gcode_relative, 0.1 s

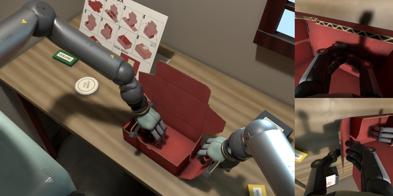R 531 -204 125, 13 34 -93, -5 94 33, 11, tips 0 -16 144, 23 13 146, 0 13 146, -23 12 145. L 533 14 18, 9 -38 -92, -10 92 -39, 0, tips 0 4 141, 23 -1 143, 0 -10 149, -23 1 145. Base. Camera 66 -349 990, 47 41 -78, 65 -76 -1

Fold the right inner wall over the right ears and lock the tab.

T1 G91 G1 X-0.7 Y-5.3 Z12.9 A0.0 B0.0 C0.0 S21.7
T1 M100 (thumb) 0.0 -4.3 0.2
T1 M100 (index) 0.0 3.8 0.0
T1 M100 (middle) 0.0 3.8 0.0
T1 M100 (ring) 0.0 4.4 0.0
T2 G91 G1 X0.2 Y-0.3 Z-0.2 A0.0 B0.0 C0.0 S0.1
T2 M100 (thumb) 0.0 -8.7 -5.1
T2 M100 (index) 0.0 4.0 -3.0
T2 M100 (middle) 0.0 5.2 -3.1
T2 M100 (ring) 0.0 4.8 -2.9
